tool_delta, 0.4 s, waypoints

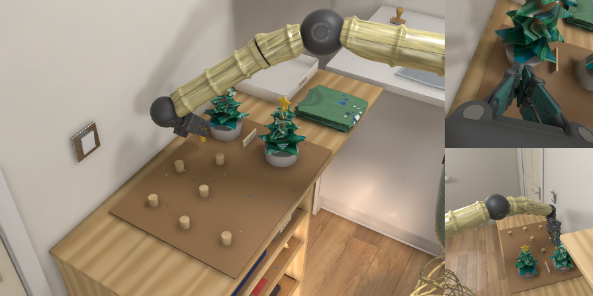R -95 1056 1334, 41 71 57, 81 1 -59, 5. Camera 1151, -2 65 76, 100 3 0

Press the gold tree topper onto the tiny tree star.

R640535442532499466495
